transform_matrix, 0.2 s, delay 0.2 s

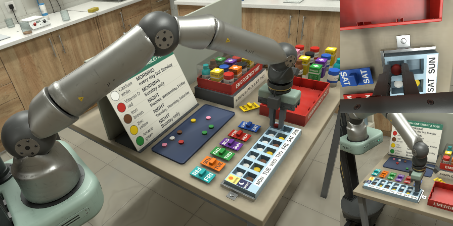R 677 -237 858, 0 0 -100, 20 -98 0, 17. Camera 1 -662 1412, 47 71 -53, 78 -61 -13
matrix: 0.980 0.198 -0.001 0.677 0.198 -0.980 0.003 -0.237 -0.001 -0.003 -1.000 0.858; gripper: 0.017

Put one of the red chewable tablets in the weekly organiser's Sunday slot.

matrix: 0.980 0.198 0.000 0.677 0.198 -0.980 0.002 -0.236 0.001 -0.002 -1.000 0.858; gripper: 0.028
